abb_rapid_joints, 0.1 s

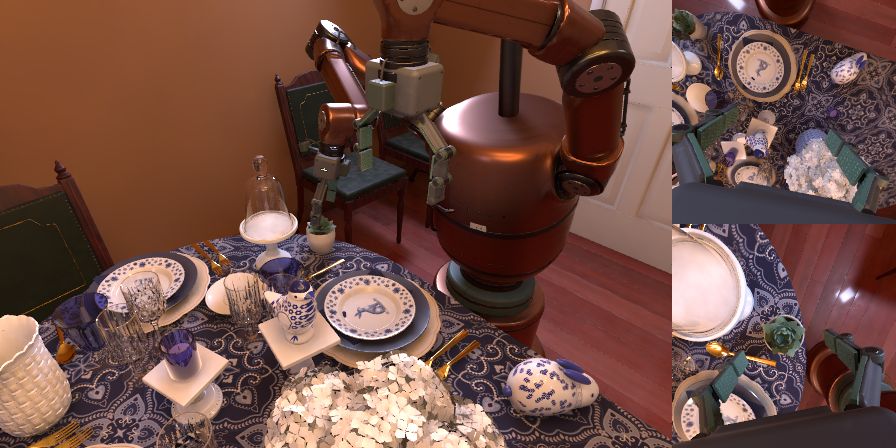R joints 146 76 -118 134 109 -73 -51, 533 -239 125, 9 -14 -99, -82 -57 0, 125. L joints 155 42 -123 54 146 -104 31, 685 174 418, 0 0 -100, 0 100 0, 138. Torso joints 191. Camera 1120 580 723, -51 -67 -54, -78 63 -3
T_ROB_R: MoveAbsJ [145.6,76.3,-118.2,134.3,109.0,-73.3,-50.8], vmax, fine, tool0;
T_ROB_R: g_MoveTo 125.1;
T_ROB_L: MoveAbsJ [154.6,42.4,-122.9,53.5,146.1,-104.0,31.4], vmax, fine, tool0;
T_ROB_L: g_MoveTo 138.0;
Set_torso [190.6];

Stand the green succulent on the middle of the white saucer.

T_ROB_R: MoveAbsJ [143.2,76.1,-119.2,135.3,105.7,-71.3,-49.4], vmax, fine, tool0;
T_ROB_L: MoveAbsJ [154.5,42.4,-122.9,53.4,146.1,-104.1,31.4], vmax, fine, tool0;
